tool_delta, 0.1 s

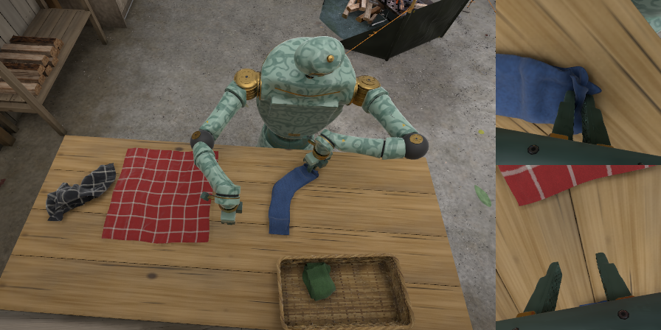R -54 1020 336, 0 100 0, 6 0 100, 44. L 295 1105 582, -9 99 -6, 88 11 47, 11. Base. Camera 1900, 1 88 48, 100 -1 0

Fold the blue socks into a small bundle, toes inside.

R500500500 L500499503501500500497 B500500500
